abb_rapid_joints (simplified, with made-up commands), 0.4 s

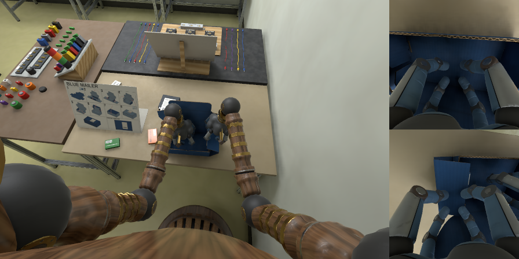R joints -26 11 8 92 8 -98 -32, 603 -14 111, 3 18 -98, 63 76 16, 39, tips 0 -31 177, 35 0 177, 0 29 176, -29 0 176. L joints -36 6 33 90 8 -93 -35, 582 136 43, 2 -19 -98, -78 61 -14, 42, tips 0 32 179, 29 0 179, 0 -29 179, -29 0 179. Torso joints 572. Base. Camera 102 12 1019, 49 8 -87, 16 -99 0
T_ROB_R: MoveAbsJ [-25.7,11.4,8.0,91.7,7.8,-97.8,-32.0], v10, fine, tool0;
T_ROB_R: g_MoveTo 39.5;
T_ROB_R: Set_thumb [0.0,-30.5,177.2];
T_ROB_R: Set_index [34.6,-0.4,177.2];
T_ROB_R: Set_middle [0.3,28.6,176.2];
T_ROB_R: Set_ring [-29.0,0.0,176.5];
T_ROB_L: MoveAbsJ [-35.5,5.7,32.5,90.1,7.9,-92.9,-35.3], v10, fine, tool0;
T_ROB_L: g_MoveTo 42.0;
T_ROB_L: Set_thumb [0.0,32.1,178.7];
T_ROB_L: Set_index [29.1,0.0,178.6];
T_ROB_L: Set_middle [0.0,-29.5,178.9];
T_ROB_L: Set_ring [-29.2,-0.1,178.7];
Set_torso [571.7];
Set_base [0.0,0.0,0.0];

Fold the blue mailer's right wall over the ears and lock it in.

T_ROB_R: MoveAbsJ [-24.4,11.8,9.1,90.7,10.9,-98.7,-33.8], v20, fine, tool0;
T_ROB_R: g_MoveTo 50.9;
T_ROB_R: Set_thumb [0.0,-35.5,179.2];
T_ROB_R: Set_index [35.6,-0.4,179.2];
T_ROB_R: Set_middle [0.3,35.6,179.2];
T_ROB_R: Set_ring [-35.0,0.0,179.5];
T_ROB_L: MoveAbsJ [-35.1,5.5,32.9,90.1,10.1,-92.6,-36.1], v10, fine, tool0;
T_ROB_L: g_MoveTo 29.7;
T_ROB_L: Set_thumb [0.0,25.3,178.9];
T_ROB_L: Set_index [22.2,-0.1,178.8];
T_ROB_L: Set_middle [0.0,-22.7,178.8];
T_ROB_L: Set_ring [-22.1,0.0,178.9];
Set_base [0.3,-0.1,0.0];
